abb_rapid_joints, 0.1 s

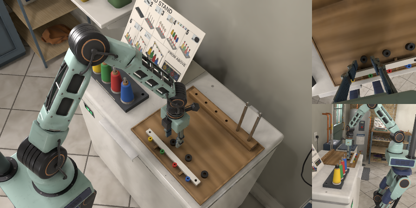R joints -9 38 -32 112 31 39 -37, 464 -131 54, 0 -1 -100, -9 -100 1, 50. Torso joints 399. Base. Camera -35 -553 1209, 40 42 -82, 72 -70 -1
MoveAbsJ [-9.5,38.1,-32.3,112.2,31.4,38.5,-37.4], vmax, fine, tool0;
g_MoveTo 50.0;
Set_torso [398.7];
Set_base [0.0,0.0,0.0];

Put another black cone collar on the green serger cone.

MoveAbsJ [-9.4,38.3,-32.1,112.3,31.6,38.0,-37.5], vmax, fine, tool0;
Set_base [-0.2,0.1,0.0];
